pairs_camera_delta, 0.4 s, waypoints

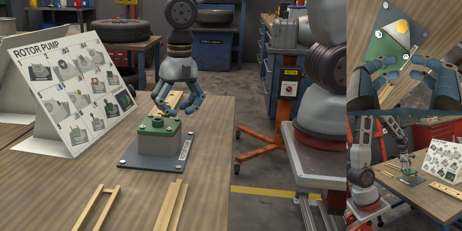R 12 -6 900, -2 94 35, 92 -12 37, 24, tips 19 -20 131, 18 20 131, -18 19 131, -18 -19 131. Base. Camera 405, 1 -94 -34

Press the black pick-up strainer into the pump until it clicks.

position x=-36 y=-28 z=+48 rotation rx=+2.3 ry=-36.0 rz=-11.8 grip=+6 thumb thumb_x=+0 thumb_y=-3 thumb_z=+0 index index_x=+0 index_y=+3 index_z=+0 middle middle_x=+0 middle_y=+4 middle_z=+0 ring ring_x=+0 ring_y=-4 ring_z=+0 | base forward=+0 left=+0 turn_left=+0.0
